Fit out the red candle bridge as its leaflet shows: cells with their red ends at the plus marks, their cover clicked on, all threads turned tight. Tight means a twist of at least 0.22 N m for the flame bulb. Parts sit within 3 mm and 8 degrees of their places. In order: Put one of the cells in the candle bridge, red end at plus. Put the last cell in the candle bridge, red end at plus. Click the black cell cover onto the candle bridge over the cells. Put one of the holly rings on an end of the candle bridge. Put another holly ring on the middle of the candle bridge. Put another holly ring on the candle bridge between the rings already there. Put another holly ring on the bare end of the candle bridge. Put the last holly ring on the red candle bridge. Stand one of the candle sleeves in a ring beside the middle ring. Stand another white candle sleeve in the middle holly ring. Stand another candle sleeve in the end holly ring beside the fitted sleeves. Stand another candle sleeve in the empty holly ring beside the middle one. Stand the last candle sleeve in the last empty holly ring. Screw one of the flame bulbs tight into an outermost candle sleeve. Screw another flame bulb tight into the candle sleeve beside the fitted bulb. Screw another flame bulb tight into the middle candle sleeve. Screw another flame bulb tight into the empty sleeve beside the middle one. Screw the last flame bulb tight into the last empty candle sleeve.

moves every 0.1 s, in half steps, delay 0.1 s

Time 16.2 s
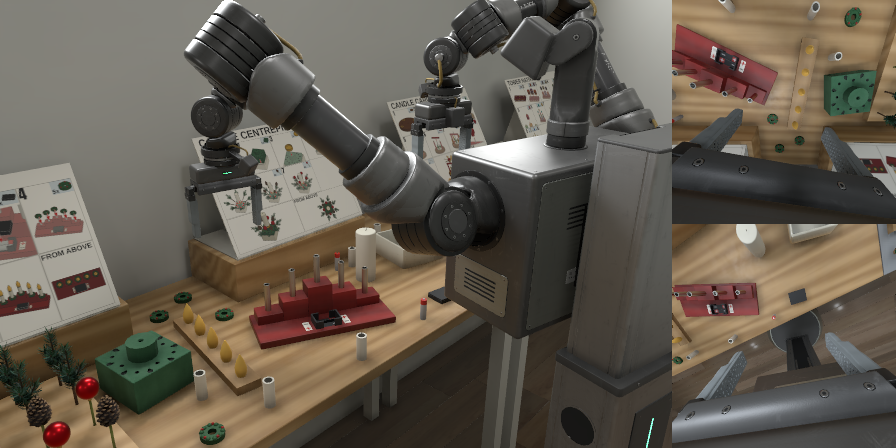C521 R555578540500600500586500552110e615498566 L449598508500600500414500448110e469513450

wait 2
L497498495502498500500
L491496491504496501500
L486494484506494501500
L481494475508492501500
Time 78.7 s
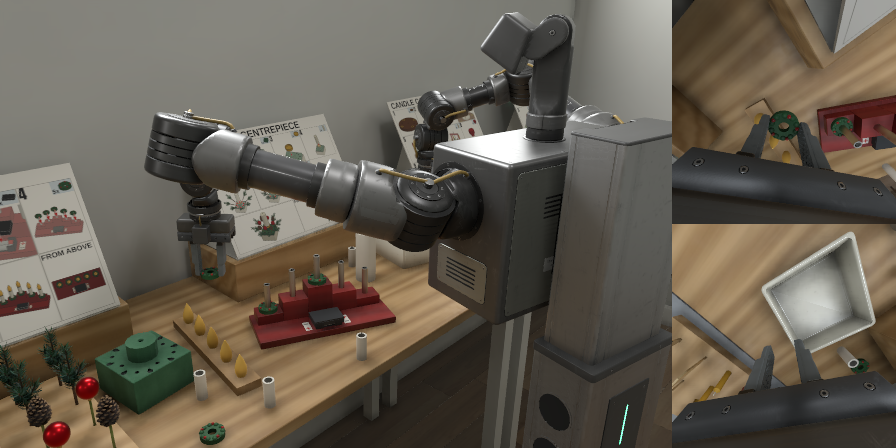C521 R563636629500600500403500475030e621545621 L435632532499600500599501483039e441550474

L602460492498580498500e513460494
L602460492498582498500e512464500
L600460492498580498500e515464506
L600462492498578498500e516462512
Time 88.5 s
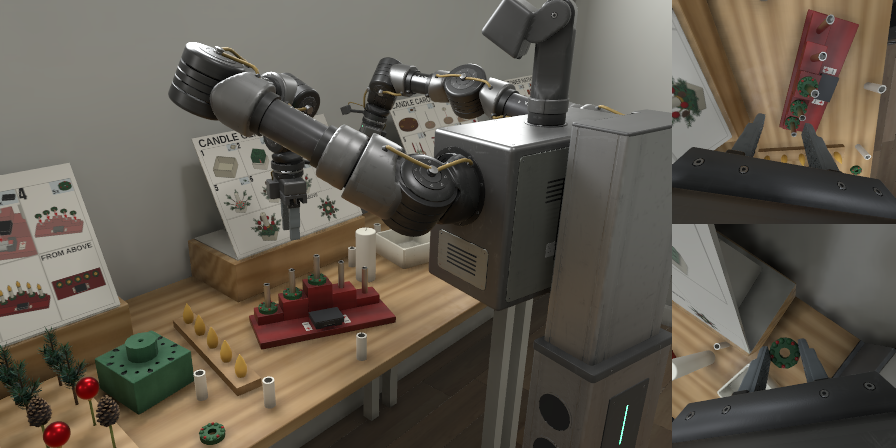C521 R515606653466594499498500600039e581545602 L476612541500600500533500406052e450523489

R502454500e500456500 L500454500e500456498
R500458500e500458500 L500460500e500458500
R500458500e500458500 L500458500e500458500
R500460498e500460500 L500460500e500458500
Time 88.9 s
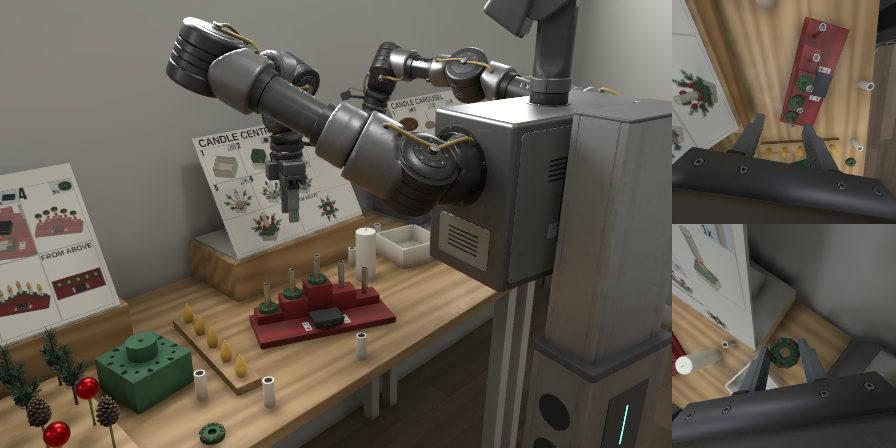C521 R515597653466594499499500600039e581539602 L476604541500600500533500406052e450517489

R500460498e500460500 L500460500e500460500
R502460500e500462500 L500460500e498460500
R502460500e500460502 L502458500e498460500
R500460500e500458502 L502460500e498458500
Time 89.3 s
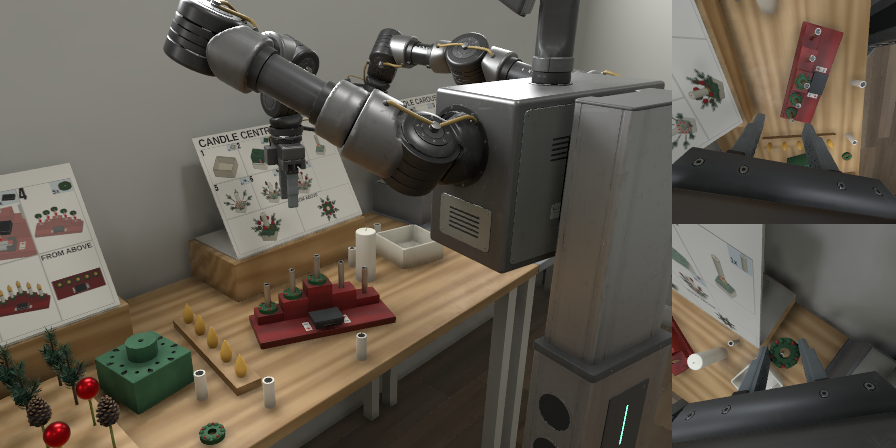C521 R515589653466594499499500600039e580530602 L476595541500600500533500406052e450508489

R500456500e500456500 L500458498e500456500
R500456500e500456500 L500458500e500456500
R500454500e500456500 L500454500e500456498
R500458500e500458500 L500456500e500458500
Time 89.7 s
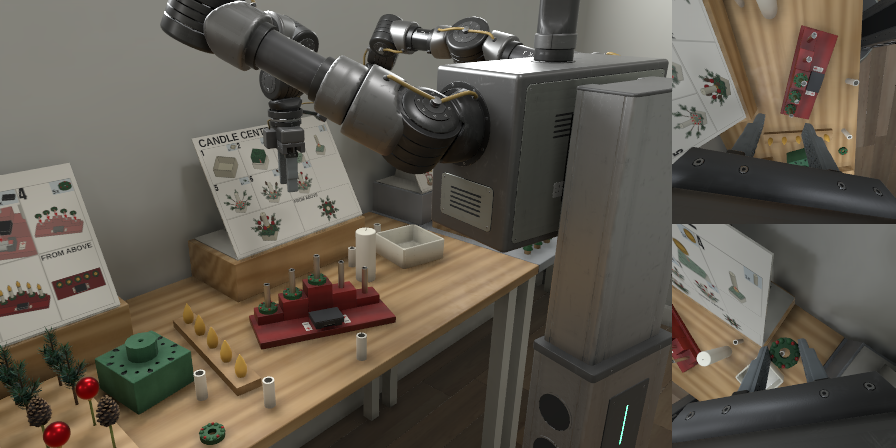C521 R515581653466594499499500600039e580522602 L476587541500600500533500406052e450500489

R500458500e500458500 L500456500e500458500
R500458500e500458500 L500458500e500458500
R500458500e500458500 L500458500e500458500
R502458500e500460500 L502460500e500458500
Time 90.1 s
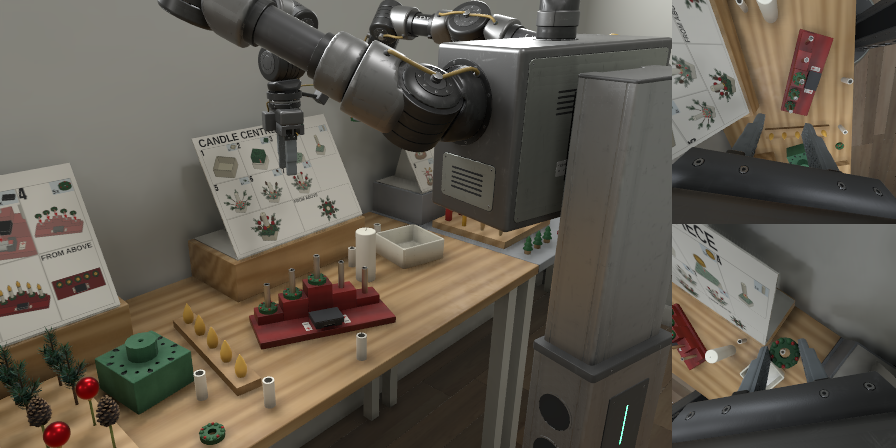C521 R515572653466594499499500600039e580513602 L476578541500600500533500406052e450491489

R502460498e500460500 L502460498e500460500
R500460498e500460500 L500460498e498460500
R500458500e500458500 L500458500e498458500
R500458500e500458502 L500460500e500458502
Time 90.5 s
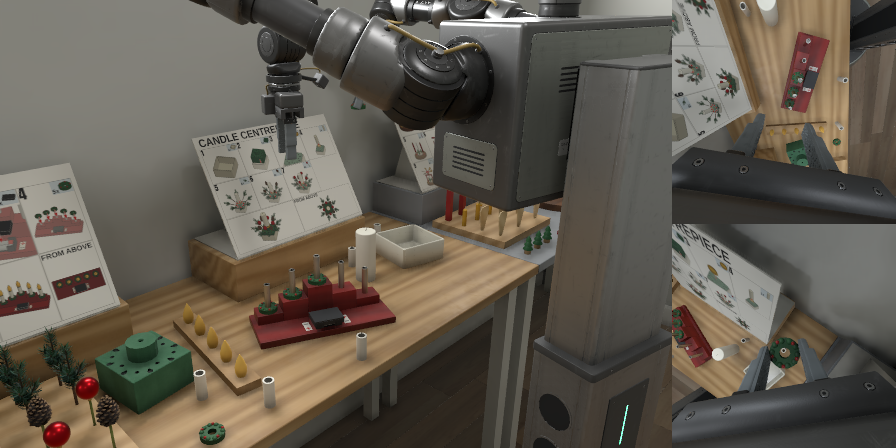C521 R515564653466594499499500600039e580505602 L476570541500600500533500406052e450483489

R500466500e502462502 L500466500e498462502
R500476500e502470502 L500474500e497470504
R502488500e500484502 Le498484502
hold
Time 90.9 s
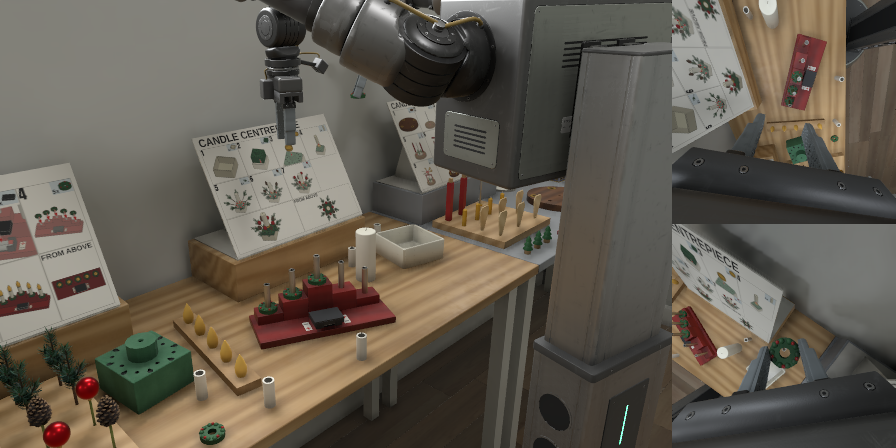C521 R515557653466594499499500600039e581497602 L476563541500600500533500406052e450475489

hold
R500498500
hold
hold
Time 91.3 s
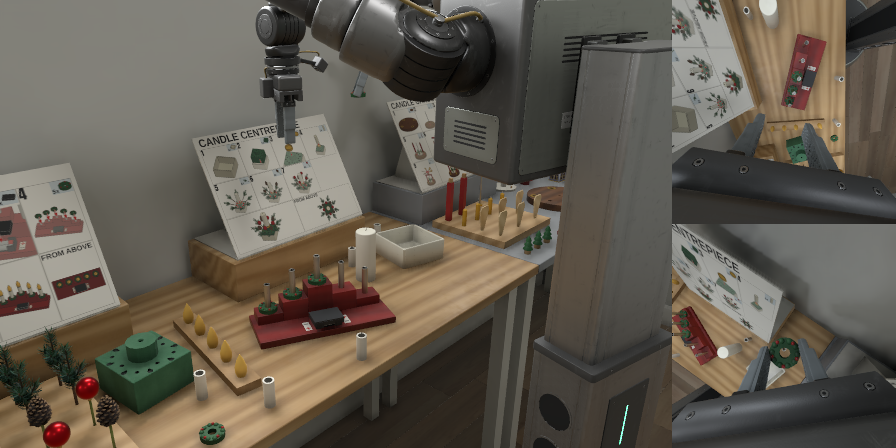C521 R515557653466594499499500600039e580497602 L476563541500600500533500406052e450475489

R500498500 B500500502
L502498500 B500500511
B500500528
R497498495 L499498496 B500500546
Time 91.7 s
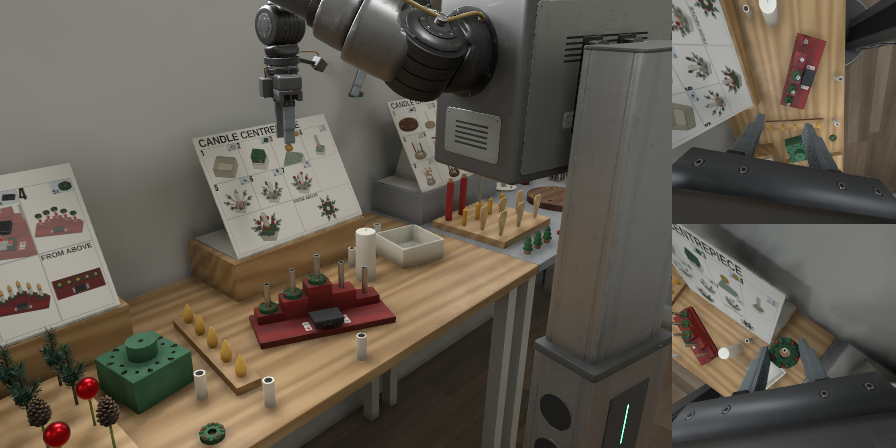C521 R509557651466594498495500600039e576497602 L475563537500600499536500407052e450475484

R493498493 L495500491 B500500558
B500500564
R497498495 B500500563
B500500554
